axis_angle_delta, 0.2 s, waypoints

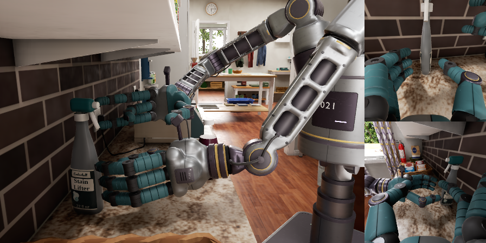R 815 -272 234, 85 52 -7, 52 -85 -1, 85, tips 0 -58 231, 37 164 207, 0 55 234, -37 164 207. L 942 -249 116, 58 -80 -17, -81 -59 0, 85, tips 0 58 232, 37 -56 235, 0 -56 235, -37 -56 235. Camera 1314 350 398, -69 -69 -22, -71 71 0

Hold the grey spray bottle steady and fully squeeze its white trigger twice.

right position: 0.0 0.0 0.0; gripper: 8.5; thumb: 0.0 0.0 0.0; index: 0.0 -0.1 0.0; middle: 0.0 0.0 0.0; ring: 0.0 0.0 0.0
left position: 0.5 -0.8 -0.3; gripper: 8.6; thumb: 0.0 0.0 0.0; index: 0.0 0.0 0.0; middle: 0.0 0.0 0.0; ring: 0.0 0.0 0.0
